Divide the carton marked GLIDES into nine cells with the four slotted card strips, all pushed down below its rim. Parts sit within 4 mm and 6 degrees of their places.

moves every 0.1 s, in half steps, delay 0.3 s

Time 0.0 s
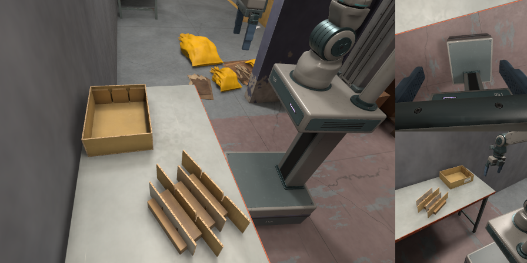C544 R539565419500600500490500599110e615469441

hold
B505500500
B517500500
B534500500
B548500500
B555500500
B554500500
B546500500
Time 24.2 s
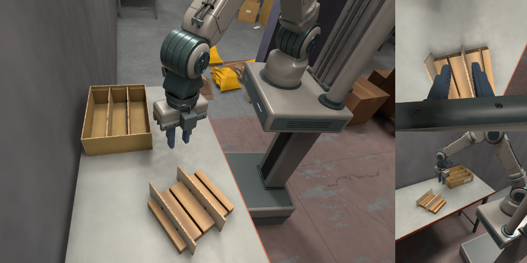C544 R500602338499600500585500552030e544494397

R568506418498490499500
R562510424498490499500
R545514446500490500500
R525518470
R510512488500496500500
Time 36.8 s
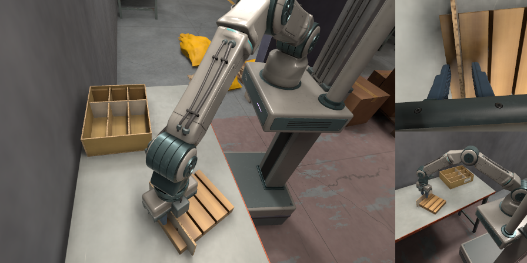C544 R497632307501600500577499564030e535528372

hold
hold
R499474502
R499446502
R499414502
R497396503
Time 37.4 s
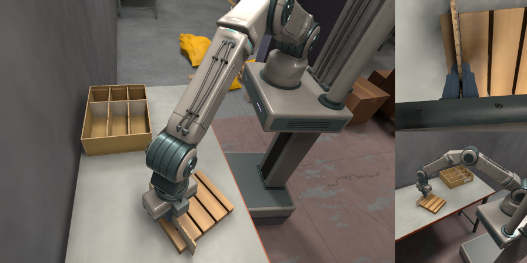C544 R497632307501600500577499564004e535529372

R487390515500488500500
R475398535500476500500e495446546
R459424561502466501500e481452557
R447450582502462501500
R439474595500460500500
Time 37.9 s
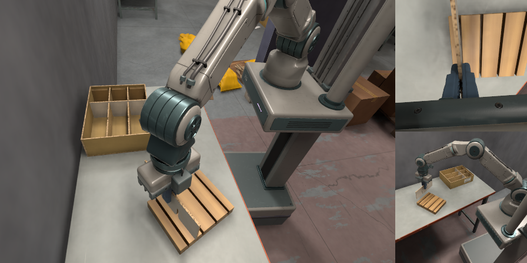C544 R496608309501600499573500569004e538517377

R436486598500462500500
R434496599501462498500
R436500598502462499500
R436500600502464501500
R436498600500464500500
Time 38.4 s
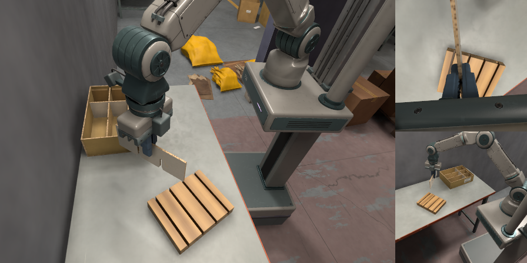C544 R481598331500600500546500589004e532506393

R436500600500464500500
R434500599500462500500
R434500598502462501500
R434504598502462501500
R437510594500464500500
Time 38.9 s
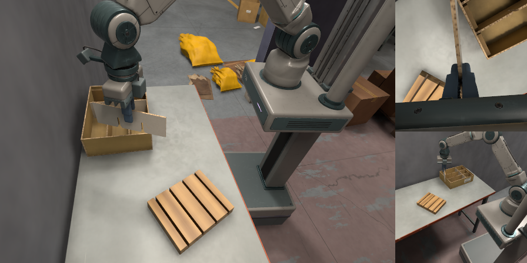C544 R464598357501600500514500599004e524504409

R443516588500466500500e469522558
R461522564500472500500e475522543
R476524539500480500500
R490516514
hold
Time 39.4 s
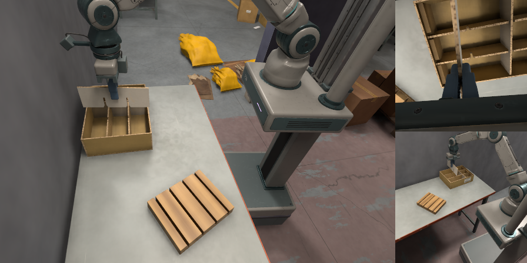C544 R448600381500600500482500598004e517507423

hold
hold
hold
R501524502502500492500
R501544502503500484500
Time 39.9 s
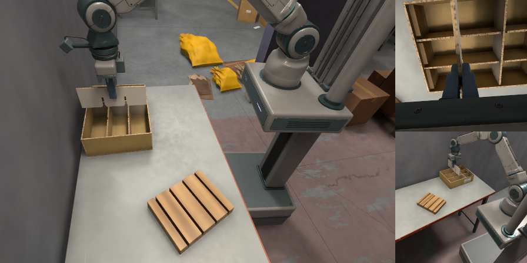C544 R446603384500600500476500597004e514510427

R499550502
R498538499
R498524499
R494520498
R496524501499500504500
